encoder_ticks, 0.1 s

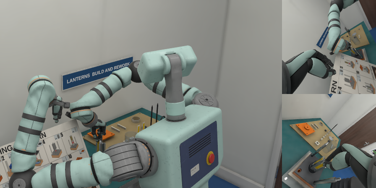R joints 120 21 -100 87 -119 133 -51, 443 -25 140, 2 -4 -100, -9 -100 4, 0, tips 13 35 104, 14 45 106, 6 38 54. L joints 60 52 8 123 139 -132 59, 426 200 324, 10 -14 -99, -58 80 -17, 9, tips 13 -29 105, 18 -50 105, 4 -50 106. Torso joints 202. Base. Camera -573 1013 957, 57 -73 -39, -78 -63 5
3415,2289,907,3036,698,3562,1466,0,13,35,104,14,45,106,6,38,54,2735,2638,2142,3442,3627,545,2723,9,13,-29,105,18,-50,105,4,-50,106,202,0,0,2048

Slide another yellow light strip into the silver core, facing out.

3403,2283,905,3034,694,3553,1476,0,15,42,102,15,38,103,6,38,54,2735,2638,2143,3443,3627,546,2723,8,13,-29,105,18,-50,105,4,-50,106,202,0,0,2048
